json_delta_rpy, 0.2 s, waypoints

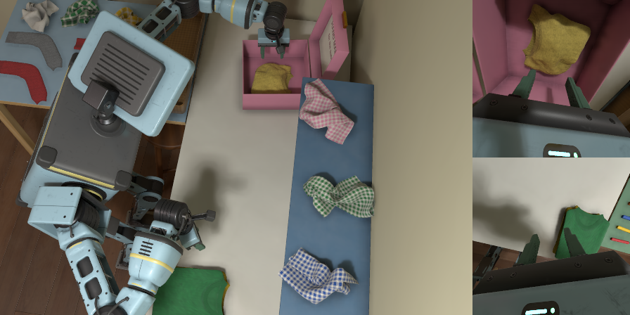R 395 -227 970, 26 0 -97, 48 -86 13, 49. L 543 523 905, 1 0 -100, -99 -12 -1, 60. Base. Camera 578 -639 2399, -7 43 -90, 99 13 -1

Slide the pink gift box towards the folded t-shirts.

{"right": {"position": {"x": 0.0, "y": -0.1, "z": 0.0}}, "left": {"position": {"x": 4.0, "y": -12.8, "z": 31.0}, "grip": 0.76}, "base": {"forward": -0.1, "left": 0.0, "turn_left": 0.0}}
